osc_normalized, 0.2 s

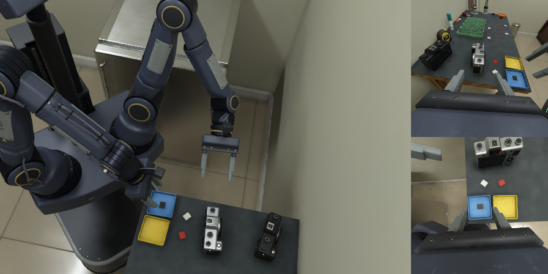R 326 83 954, 28 31 -91, 73 -68 0, 60. L 383 262 975, 66 -56 -50, -64 -77 0, 70. Camera 718 -111 2012, -38 35 -86, 57 82 8

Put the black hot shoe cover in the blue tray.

[-0.037, -0.038, 0.124, 0.000, 0.000, 0.000, -0.09, 0.000, 0.000, 0.000, 0.000, 0.000, 0.000, -0.28]
